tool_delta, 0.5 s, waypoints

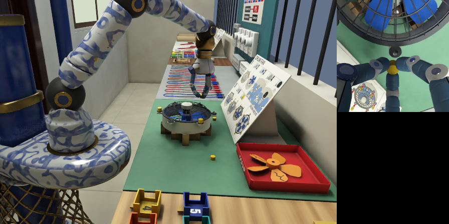R 140 318 982, 0 100 1, -40 -1 92, 10, tips 0 -13 146, 11 6 146, -12 6 146. Base. Camera 1256, 0 38 93, 100 -1 0

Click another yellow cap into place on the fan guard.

R504500506501501500490t500510495i486493492m513493492 B500500500
